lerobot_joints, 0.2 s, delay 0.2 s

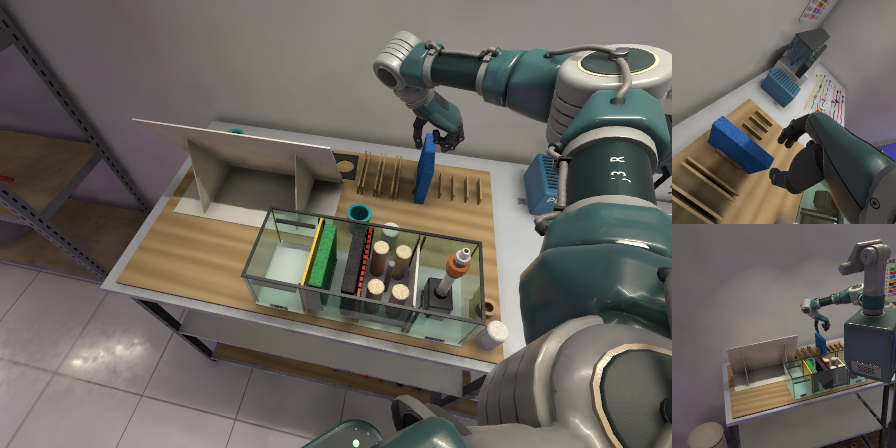R joints 90 58 -107 70 69 -100 136, 526 -501 203, 1 -1 -100, -53 -85 0, 39, tips 15 19 124, 23 74 126, 7 74 125, -10 40 66, -21 39 60. Torso joints 775. Base. Head -28 54. Camera 118 -40 706, 51 -27 -82, -47 -88 0
{"j1.pos": 89.6, "j2.pos": 57.7, "j3.pos": -106.8, "j4.pos": 70.2, "j5.pos": 69.0, "j6.pos": -99.6, "j7.pos": 135.7, "grip.pos": 41, "thumb_x.pos": 15.1, "thumb_y.pos": 19.5, "thumb_z.pos": 124.0, "index_x.pos": 23.4, "index_y.pos": 73.5, "index_z.pos": 125.5, "middle_x.pos": 6.8, "middle_y.pos": 74.2, "middle_z.pos": 125.2, "ring_x.pos": -9.7, "ring_y.pos": 40.4, "ring_z.pos": 66.5, "little_x.pos": -21.2, "little_y.pos": 39.1, "little_z.pos": 59.8, "t1.pos": 775.4, "forward.pos": 0.0, "left.pos": 0.0, "turn_left.pos": 0.0, "pan.pos": -28.1, "tilt.pos": 54.4}

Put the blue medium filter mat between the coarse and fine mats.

{"j1.pos": 85.1, "j2.pos": 53.7, "j3.pos": -105.6, "j4.pos": 60.3, "j5.pos": 71.7, "j6.pos": -98.6, "j7.pos": 138.3, "grip.pos": 41, "thumb_x.pos": 15.2, "thumb_y.pos": 19.2, "thumb_z.pos": 124.1, "index_x.pos": 23.4, "index_y.pos": 73.2, "index_z.pos": 125.0, "middle_x.pos": 6.8, "middle_y.pos": 74.3, "middle_z.pos": 125.2, "ring_x.pos": -9.7, "ring_y.pos": 40.4, "ring_z.pos": 65.7, "little_x.pos": -20.6, "little_y.pos": 38.6, "little_z.pos": 60.1, "t1.pos": 775.4, "forward.pos": 0.1, "left.pos": 0.1, "turn_left.pos": 0.0, "pan.pos": -28.1, "tilt.pos": 54.4}
